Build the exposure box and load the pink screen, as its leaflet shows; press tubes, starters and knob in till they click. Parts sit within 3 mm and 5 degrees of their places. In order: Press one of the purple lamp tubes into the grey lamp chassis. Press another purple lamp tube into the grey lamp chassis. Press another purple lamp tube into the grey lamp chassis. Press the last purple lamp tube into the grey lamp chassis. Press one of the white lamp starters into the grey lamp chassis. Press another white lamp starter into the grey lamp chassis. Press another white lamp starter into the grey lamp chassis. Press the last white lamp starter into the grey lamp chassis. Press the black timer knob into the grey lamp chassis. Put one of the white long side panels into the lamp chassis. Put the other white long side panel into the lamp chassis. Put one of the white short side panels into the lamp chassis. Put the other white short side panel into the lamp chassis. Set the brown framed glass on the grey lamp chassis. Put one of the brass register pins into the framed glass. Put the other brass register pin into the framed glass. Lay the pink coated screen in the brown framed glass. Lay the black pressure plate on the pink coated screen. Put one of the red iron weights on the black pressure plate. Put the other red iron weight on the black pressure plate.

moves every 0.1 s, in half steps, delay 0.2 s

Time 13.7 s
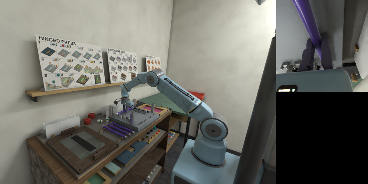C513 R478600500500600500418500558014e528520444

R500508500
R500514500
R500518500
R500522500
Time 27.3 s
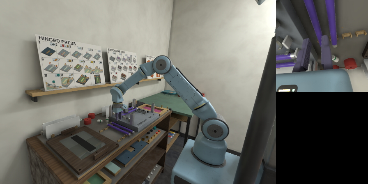C513 R471596447500600500442500418022e535501425

hold
R501502498
R502506488
R502512476
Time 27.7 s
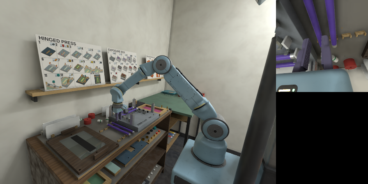C513 R471597447500600500442500418022e535501425

R502522460
R504530452
R504536461
R503538474
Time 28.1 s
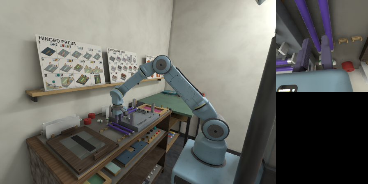C513 R472600440500600500442500418022e533501421

R502538488
R504532497
R503520504
R503510504
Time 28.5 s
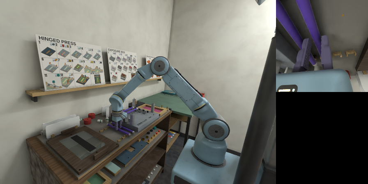C513 R472608436500600500442500418022e530504420

hold
hold
R500500500500500500478
hold
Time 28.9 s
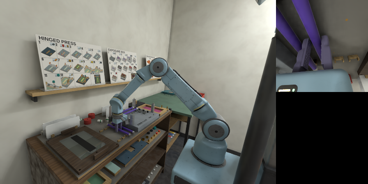C513 R473610436500600500442500418022e530504421

hold
hold
hold
hold
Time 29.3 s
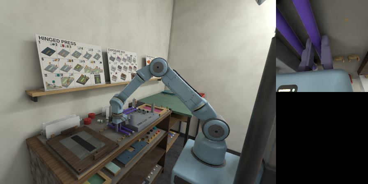C513 R473610436500600500442500418014e530504421

hold
hold
R500492500
R501480503
R499464511500504500500
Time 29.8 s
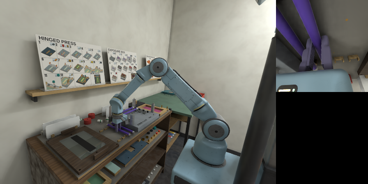C513 R473610436500600500442500418014e530504421

R497452521500514500500
R501442544500530500500
R509438567500548500500
R518444588500564500500e524488523
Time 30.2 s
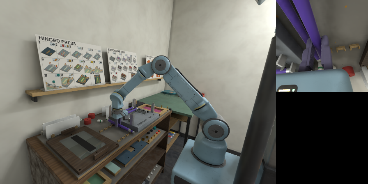C513 R472600441500600500433500426014e534500421

R524456596500574500500
R533476596500578500500
R541490591500580500500
R552500588500582500500
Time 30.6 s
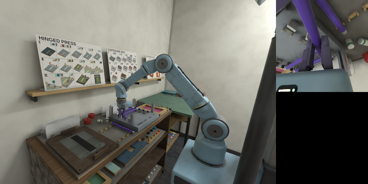C513 R478590461500600500404500471014e538499426

R559506579500580500500
R560508573501576498500
R555508565501570498500
R541506550500550500500
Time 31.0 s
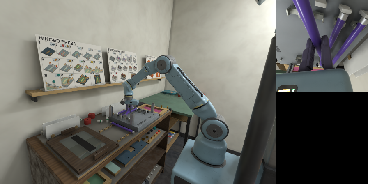C513 R490591480500600500405500532014e540499431

R526502531500530500500
R512502516500516500500
R504502505500508500500
R503500502
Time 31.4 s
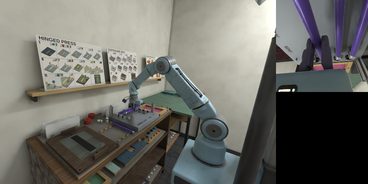C513 R496592487500600499417500556014e540500433

hold
hold
hold
R498508499
R498518499
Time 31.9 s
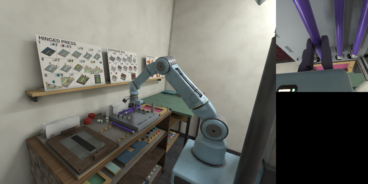C513 R496592488500600499418500557014e540500433

R500526500
R500528500499500502500
R500526500
R500520500
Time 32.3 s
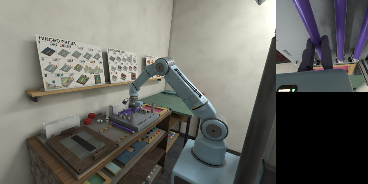C513 R496597488499600499418500557014e539502435

R500514500
R499512502
hold
hold
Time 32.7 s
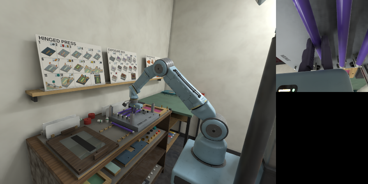C513 R496600488499600499418500558014e538504435

R499504502
R499506502
R499508502
R499510502
hold
hold
R499506502
R499504502
R499500502
R499498502
hold
hold
R500500500
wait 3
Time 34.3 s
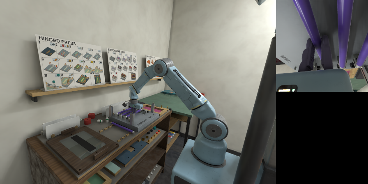C513 R496600487499600499418500558014e538503435

R499500502500500500510
R499500502500500500508
hold
hold
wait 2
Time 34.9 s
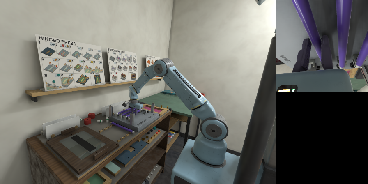C513 R496600488499600499418500558022e538504435

R497494501
R493486501
R488472498500498500500
R482462492500490500500
R477462480500474500500
R473472467500456500500
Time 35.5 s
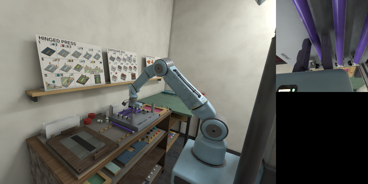C513 R494596487499600499417500556022e538502434

R472484452500436500500
R469494444500422500500
R469498441502418501500
R469500441502418501500
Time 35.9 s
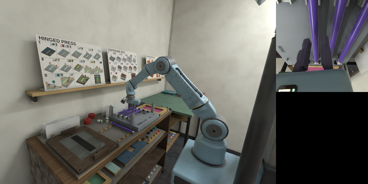C513 R488591479500600499402500520022e540499431

R470500440500418500500
R471500441500418500500
R469498444500422500500
R473498450500430500500
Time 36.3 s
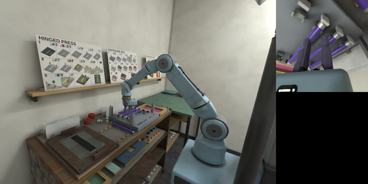C513 R482591466500600500409500458022e540498429

R480500462500448500500
R489500475500468500500
R495500488500484500500
R497500496500492500500
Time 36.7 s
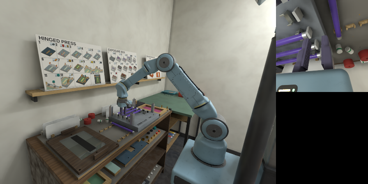C513 R477590456500600500438500422022e540498427

R498500499
hold
hold
hold
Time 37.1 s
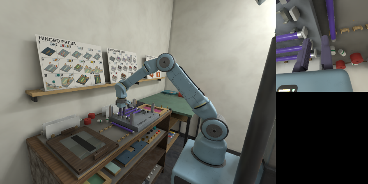C513 R476590455500600500443500418022e540498427

R501512489
R504526477
R504538463
R505548455
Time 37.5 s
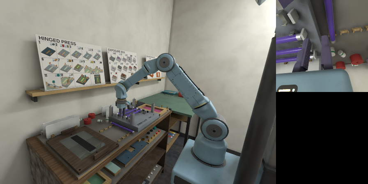C513 R476593452500600500442500418022e539498427

R503552458
R503552470
R504548484
R503540495
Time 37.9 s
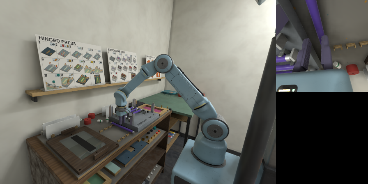C513 R477604444500600500442500418022e535500424

R503526502
R503514504
R503504504
hold
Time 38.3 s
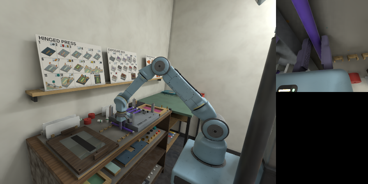C513 R478610444500600500442500418022e533503425

hold
R500498500498500499478
hold
R499500502500500500500
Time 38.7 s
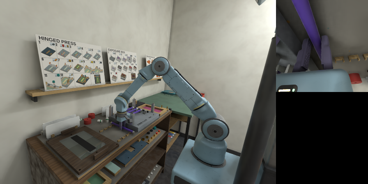C513 R478610444500600500442500418022e533503426

hold
hold
hold
hold
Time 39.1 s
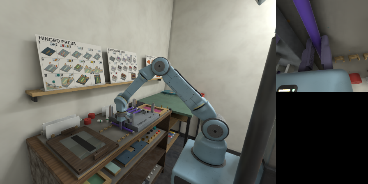C513 R478610444500600500442500418014e533503426

hold
R500494500
R500484500
R500464500
R496448503500502500500
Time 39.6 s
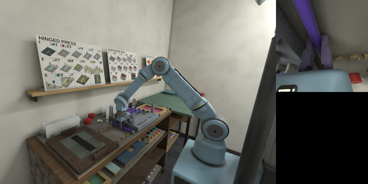C513 R478609444500600500442500418014e534502425

R495428513500508500500
R494414524500514500500
R498406536500526500500
R503410543500538500500
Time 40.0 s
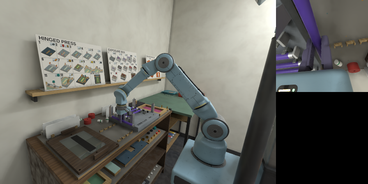C513 R477594447500600500438500422014e539497423

R514428553500550500500
R525452558500560500500
R535474561500568500500
R544486561501574498500
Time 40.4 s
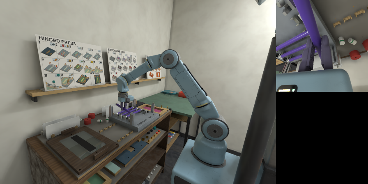C513 R480578458500600500414500450014e545492423

R548496561501576498500
R550502562500576500500
R552518559500574500500
R558536553500572500500
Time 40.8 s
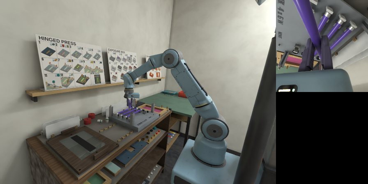C513 R490576471500600500400500505014e547491425

R556552538500562500500
R552558526500550500500
R538550514501534498500
R524534506501518498500
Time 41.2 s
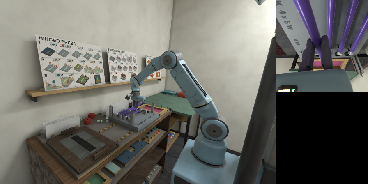C513 R502587481500600500414500551014e546493428

R512518500
R504508500500502500500
hold
hold
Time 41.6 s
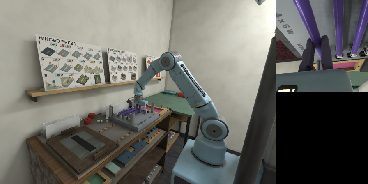C513 R505592481500600500418500558014e545494429

R500508500
R501516498
R501524498
R500526500502500501500
R500526500
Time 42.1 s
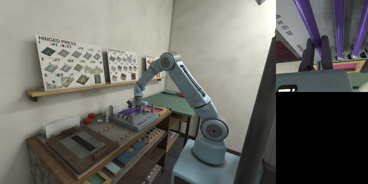C513 R505594481500600500418500558014e544495430

R500520500
R500514500
R500512500
hold
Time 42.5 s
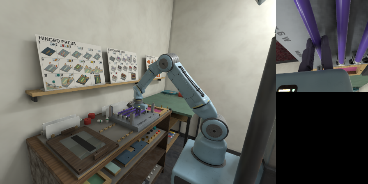C513 R505599481500600501418500558014e543497431

R502504501
R502502501501500498500
hold
hold
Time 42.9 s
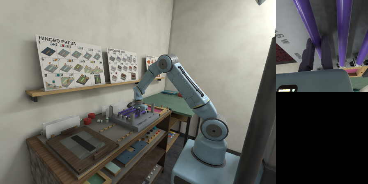C513 R505600481500600500418500558014e543497431

R500508500
R500514500
R500516500
R500520500
hold
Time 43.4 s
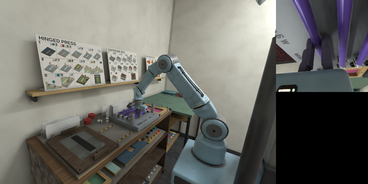C513 R505600481500600500418500558014e542498431

R500518500
R500510500
R500502500
R500498500
R501496503
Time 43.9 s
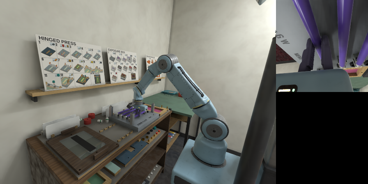C513 R505600481500600501418500558014e542498431

R501494503
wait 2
R501496503500500500510
R500498500500500500508
hold
R500500500
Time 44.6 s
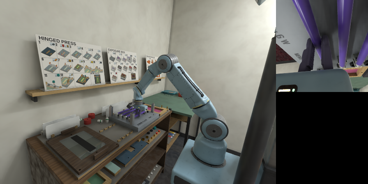C513 R505600481500600501418500558016e542497431

hold
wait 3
R498494499
R496488500
R489474499500498500500
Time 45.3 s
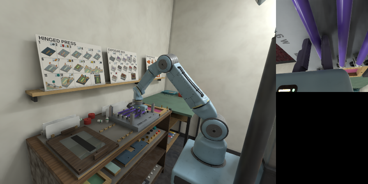C513 R505600481500600500418500558022e542497431

R479464497500494500500
R468462491501480503500
R456468485501462503500
R444478478500444504500
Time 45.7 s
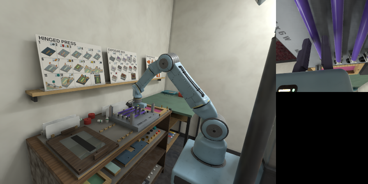C513 R502594481500600501416500555022e543496429

R435490473502432505506
R431496471503424506500
R430496470503422506500
R430496470506424506500
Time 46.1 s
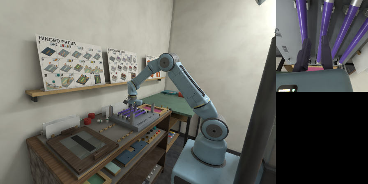C513 R489590475496600501401496512028e542497429

R430496470506424506500
R430494470506422506500
R433496472508424507500
R430496470510424508500
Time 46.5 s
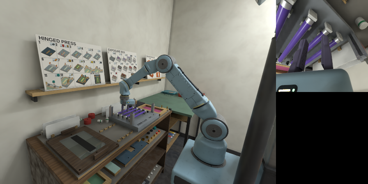C513 R474589469491600501411493455028e539501431

R430494470510424506500
R430496474510426506500
R428502481509432505500
R424510497509446505500
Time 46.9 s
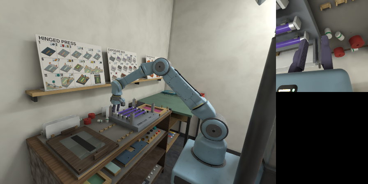C513 R457587461486599502457495410028e533506433

R428516510507460504500
R446514515503476502500
R464512515502490501500
R482506508
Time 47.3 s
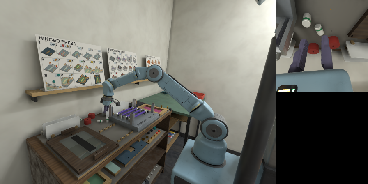C513 R443589462483599501487499401028e524519435

R491504504
hold
hold
hold
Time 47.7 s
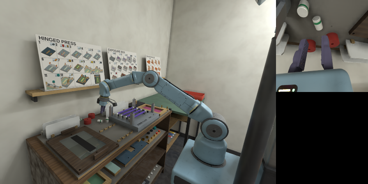C513 R439591463483599502490500401028e522523436

R499510502
R497526501
R493544501
R491556500
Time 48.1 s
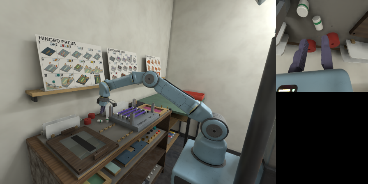C513 R439594464483598502490500401028e521524436

R491558500
R493552501
R495542502
R495534504
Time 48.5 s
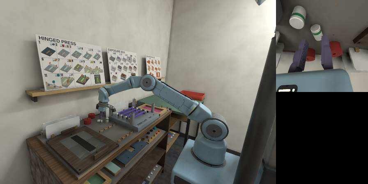C513 R437604464483599502490500401028e518530437

R497518505
R498508503
R499504502
hold
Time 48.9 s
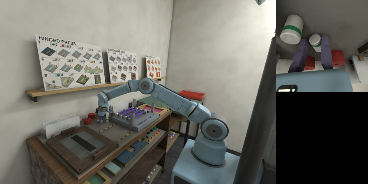C513 R436610464483598502489500401028e517534438

hold
R502500501500500500472
hold
R500500500
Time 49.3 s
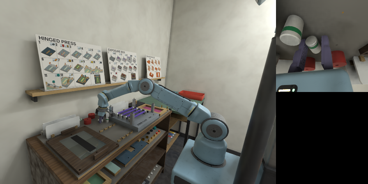C513 R436610465483598502490500401028e517534438

hold
hold
hold
hold
